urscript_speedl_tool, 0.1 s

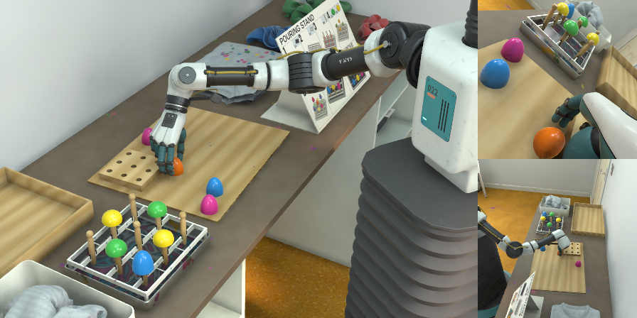R -165 991 1459, 0 100 0, -37 0 -93, 52, tips 15 13 124, 24 80 125, 7 81 125, -10 40 66, -22 39 60. Base. Camera 1025, 0 56 83, 100 0 0

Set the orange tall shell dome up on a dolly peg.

speedl(in_tool([-0.007, -0.006, 0.010, 0.00, 0.00, 0.00]), a=5)
rq_move(115)
set_thumb([0.000, 0.000, 0.000])
set_index([0.000, 0.000, 0.000])
set_middle([0.000, 0.000, 0.000])
set_ring([0.000, 0.000, 0.000])
set_little([0.000, 0.000, 0.000])
set_base([0.000, 0.000, 0.00])
